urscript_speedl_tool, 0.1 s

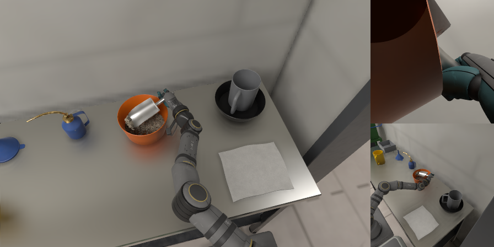R -79 862 689, -25 60 76, -42 -78 47, 0, tips 34 70 71, 16 34 53, 3 38 58. Camera 963, 0 84 54, 100 0 0

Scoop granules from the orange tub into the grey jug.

speedl(in_tool([-0.015, 0.039, -0.007, -0.01, 0.44, 0.30]), a=5)
rq_move(255)
set_thumb([0.000, 0.000, 0.000])
set_index([0.000, 0.000, 0.000])
set_middle([0.000, 0.000, 0.000])
